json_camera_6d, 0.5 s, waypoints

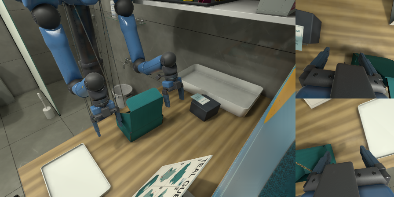R -175 136 700, 19 92 35, -84 34 -43, 94. L 146 13 822, 20 91 37, -80 37 -47, 94. Base. Camera 668, 0 -79 -62
{"right": {"position": [-0.175, 0.136, 0.700], "rotation": [0.511, 0.215, -0.832, -0.838, 0.337, -0.428], "gripper": 0.094}, "left": {"position": [0.146, 0.013, 0.822], "rotation": [0.565, 0.200, -0.800, -0.799, 0.372, -0.472], "gripper": 0.094}, "base": [0.000, 0.000, 0.000]}

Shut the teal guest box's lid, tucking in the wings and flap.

{"right": {"position": [-0.150, 0.148, 0.655], "rotation": [0.511, 0.216, -0.832, -0.839, 0.336, -0.428], "gripper": 0.094}, "left": {"position": [0.157, 0.012, 0.824], "rotation": [0.565, 0.201, -0.800, -0.799, 0.374, -0.471], "gripper": 0.094}, "base": [0.000, 0.000, 0.000]}
